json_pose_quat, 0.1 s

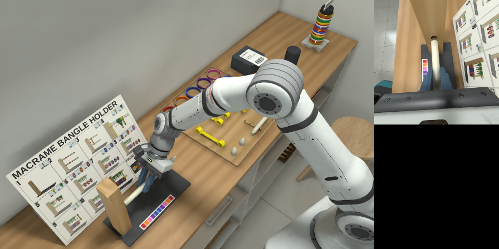R 512 383 128, -15 55 -82, 96 27 0, 15. Base. Camera 15 547 1015, 54 -36 -76, -56 -83 0
{"arm": {"position": [0.512, 0.383, 0.128], "rotation": [0.239, -0.577, -0.759, -0.183], "gripper": 0.015}, "base": [0.000, 0.000, 0.000]}

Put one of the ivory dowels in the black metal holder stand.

{"arm": {"position": [0.509, 0.392, 0.129], "rotation": [0.240, -0.575, -0.760, -0.183], "gripper": 0.000}}
